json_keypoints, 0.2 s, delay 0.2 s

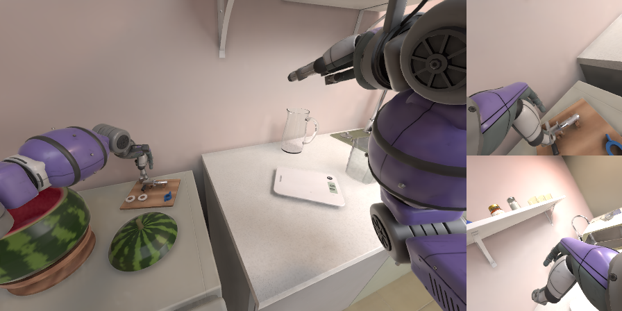R 519 -163 449, 80 49 -34, 57 -80 18, 34, tips 15 13 124, 15 81 126, 6 44 75, -10 40 66. L 743 291 89, 5 1 -100, -100 -3 -5, 28, tips 15 -17 125, 15 -76 125, 6 -44 74, -10 -40 66. Base. Head -4 30. Camera 183 -6 468, 87 -5 -50, -6 -100 0
{"right": {"points": [422.9, -221.3, 490.3, 503.6, -140.9, 443.9, 534.5, -184.4, 453.9], "thumb": [15.1, 12.8, 124.5], "index": [15.4, 80.7, 125.6], "middle": [6.0, 43.7, 74.7], "ring": [-10.1, 40.2, 65.6]}, "left": {"points": [736.9, 290.1, 209.0, 719.2, 290.5, 87.9, 766.9, 291.7, 90.4], "thumb": [15.0, -17.2, 124.6], "index": [15.5, -76.0, 125.1], "middle": [6.0, -43.9, 74.3], "ring": [-10.1, -39.8, 66.1]}, "base": [0.0, 0.0, 0.000], "head": [-0.062, 0.521]}

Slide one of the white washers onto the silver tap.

{"right": {"points": [422.6, -221.4, 490.0, 503.4, -141.1, 443.6, 534.1, -184.5, 453.6], "thumb": [15.2, 12.6, 124.5], "index": [15.4, 80.9, 125.6], "middle": [6.0, 43.7, 74.8], "ring": [-10.1, 40.2, 65.5]}, "left": {"points": [736.9, 290.4, 198.6, 722.4, 290.8, 77.7, 763.7, 291.8, 79.8], "thumb": [15.0, -22.7, 124.6], "index": [15.5, -72.5, 125.1], "middle": [6.0, -43.7, 74.6]}, "base": [0.0, -0.3, 0.000]}
